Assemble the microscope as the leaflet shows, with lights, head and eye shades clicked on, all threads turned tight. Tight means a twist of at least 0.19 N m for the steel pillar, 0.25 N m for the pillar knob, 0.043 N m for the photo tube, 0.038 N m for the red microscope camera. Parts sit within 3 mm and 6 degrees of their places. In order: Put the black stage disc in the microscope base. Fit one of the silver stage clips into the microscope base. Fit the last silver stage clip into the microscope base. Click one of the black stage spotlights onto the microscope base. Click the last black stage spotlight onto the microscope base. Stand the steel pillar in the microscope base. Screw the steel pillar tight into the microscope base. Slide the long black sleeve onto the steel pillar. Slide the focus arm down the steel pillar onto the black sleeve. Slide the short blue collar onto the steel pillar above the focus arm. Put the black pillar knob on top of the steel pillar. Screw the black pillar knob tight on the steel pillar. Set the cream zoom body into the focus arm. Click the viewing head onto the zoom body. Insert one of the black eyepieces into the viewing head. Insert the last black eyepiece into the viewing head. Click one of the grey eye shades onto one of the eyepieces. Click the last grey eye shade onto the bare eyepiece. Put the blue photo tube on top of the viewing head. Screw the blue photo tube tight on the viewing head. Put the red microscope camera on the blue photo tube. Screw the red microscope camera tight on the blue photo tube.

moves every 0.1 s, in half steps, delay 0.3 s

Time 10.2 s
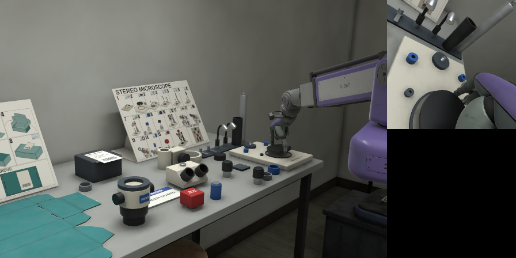C514 R583621658513599498471506596055t515496622i516600620m507533570r492528565l483531556e596562611

R499510498
R498508497
hold
hold
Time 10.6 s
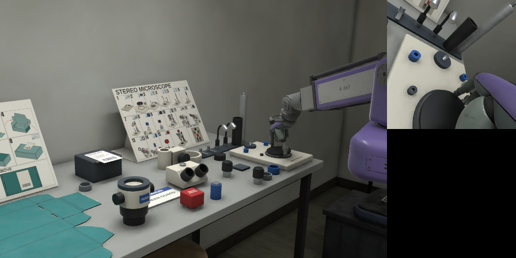C514 R583624658513599502471502596055t515496622i516600620m507533570r492528565l483531556e596565609

R500498500
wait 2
Rt501506501i500494502r500500499
Rt501500500i501500500r500500501l500500501
Rt500499500i500501500r499500500l499500500
Rr500500499l501500500
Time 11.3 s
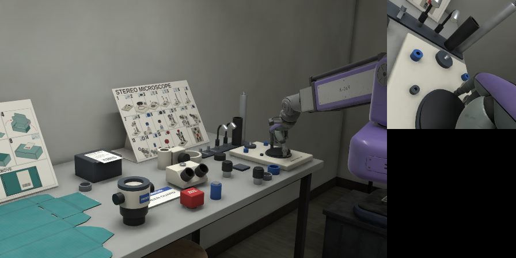C514 R583625658513599501471502596055t515496622i516600619m507533570r492528565l483531556e595566609

Rt500499500r500500499l501500500
Rt500496500m500500505r500500503l500500502
Ri500501500m500501511r500501506l499500506
Rm500502511l499501510
